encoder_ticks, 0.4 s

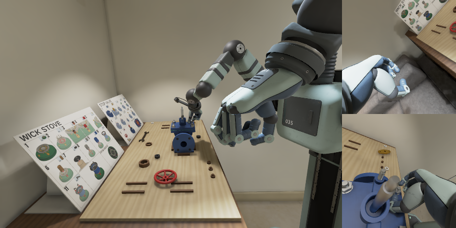R joints 144 2 9 105 64 -43 108, 434 -356 138, 23 -25 -94, -74 -67 0, 16, tips 13 19 90, 14 59 91, 5 36 59, -8 34 53. L joints 158 35 29 86 44 -33 -49, 557 293 298, -1 0 -100, -98 20 1, 11, tips 14 -22 91, 14 -57 92, 5 -36 62, -8 -34 55. Torso joints 674. Base. Camera 707 509 417, -18 -95 -24, -98 20 -6
3681,2066,2153,3244,2773,1558,3275,16,13,19,90,14,59,91,5,36,59,-8,34,53,3847,2441,2381,3022,2554,1669,1493,11,14,-22,91,14,-57,92,5,-36,62,-8,-34,55,674,0,0,2048

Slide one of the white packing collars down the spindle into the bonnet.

3682,2068,2154,3248,2772,1561,3277,16,14,20,90,14,59,91,5,36,62,-9,34,55,3848,2441,2381,3022,2554,1669,1493,11,14,-22,91,14,-56,91,5,-36,62,-8,-34,55,674,0,0,2048
